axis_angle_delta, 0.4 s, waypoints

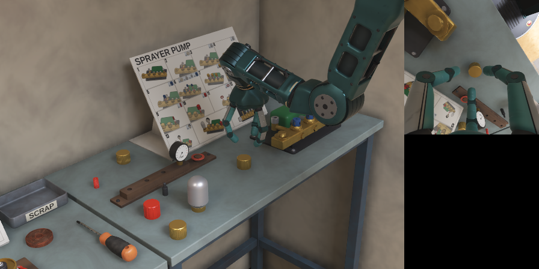R 468 -29 85, 0 -1 -100, -34 94 0, 52, tips 0 -34 152, 30 17 152, -30 17 153. Base. Camera -405 896 707, 68 -59 -44, -67 -74 -3

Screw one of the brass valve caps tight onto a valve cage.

position: 0.0 1.7 -1.3; rotation: 0.71 -0.03 0.71 0.7; gripper: 5.2; thumb: 0.0 0.0 0.0; index: 0.0 0.0 0.0; middle: 0.0 0.0 0.0
base: 0.0 0.0 0.0
